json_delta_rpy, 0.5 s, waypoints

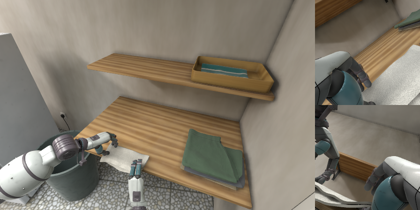R 585 -102 805, 91 34 -22, 20 8 98, 42, tips 21 27 154, 30 90 154, 6 89 154. L 637 89 814, 33 -11 -94, -89 31 -35, 34, tips 21 -30 153, 30 -85 155, 5 -85 154. Base. Camera 200 -332 1504, 78 26 -57, 33 -94 2

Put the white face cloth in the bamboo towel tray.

{"right": {"position": {"x": -0.9, "y": -0.1, "z": -5.4}, "rotation": {"roll": 0.0, "pitch": 1.0, "yaw": 0.0}, "grip": 0.21, "thumb": {"thumb_x": 0.3, "thumb_y": 9.3, "thumb_z": -0.3}, "index": {"index_x": -0.1, "index_y": -8.9, "index_z": 0.0}, "middle": {"middle_x": 0.0, "middle_y": -8.6, "middle_z": 0.0}}, "left": {"position": {"x": -0.3, "y": 0.3, "z": -3.7}, "grip": 0.33, "thumb": {"thumb_x": 0.0, "thumb_y": 5.1, "thumb_z": 1.7}}}
